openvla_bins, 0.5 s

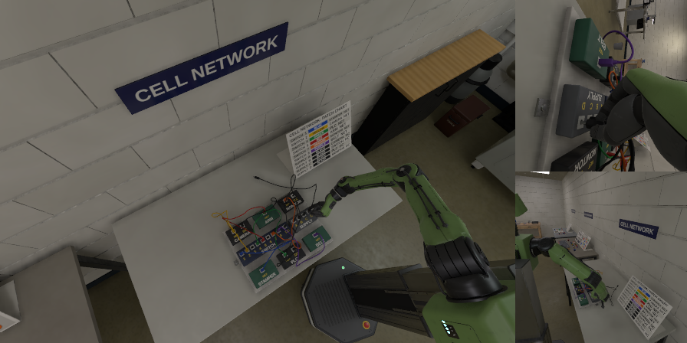R 270 195 1231, -75 16 64, -15 90 -41, 1, tips 16 36 125, 16 59 125, 6 45 63, -11 43 57. Base. Camera 2116, 2 -42 -91

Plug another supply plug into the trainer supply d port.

128 128 129 128 128 130 0 129 131 126 129 126 127 128 128 128 128 128 127 128 128 128
